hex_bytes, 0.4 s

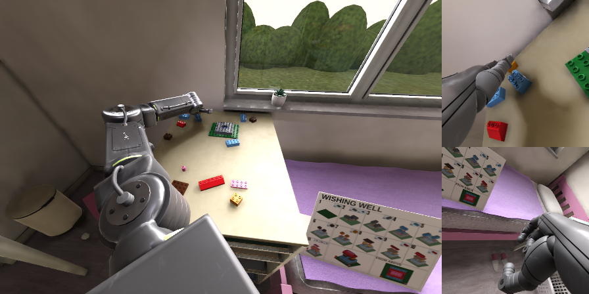R 571 412 -256, 0 100 0, 73 0 68, 22, tips 14 15 90, 13 63 92, 5 37 62, -8 34 55, -18 33 50. L -135 437 724, -12 98 13, 6 14 -99, 25, tips 47 -87 62, 23 -121 81, 3 -129 85, -15 -122 82, -33 -103 72. Base. Head 55 41. Camera 1299, 0 66 75, 100 0 0

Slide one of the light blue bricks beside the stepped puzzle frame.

800800800800800800B9680080080080080080080080080080080080080080080083A8399E7800800800B0F800800800800800800800800800800800800800800800800800800800800
